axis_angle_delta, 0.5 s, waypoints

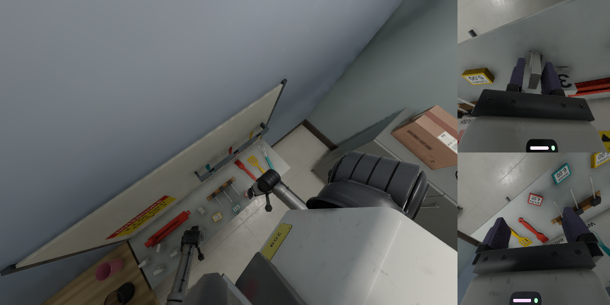R 139 -217 209, -6 22 -97, 57 81 14, 94. L 248 162 43, -1 0 -100, 62 79 0, 32. Base. Camera 197 -42 1036, 24 -27 -93, -75 -66 0

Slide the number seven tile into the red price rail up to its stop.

right position: 0.0 0.0 0.0
left position: 0.1 0.0 -0.3; rotation: -0.13 -0.99 -0.07 0.2; gripper: 0.0
base: 0.0 0.0 0.0
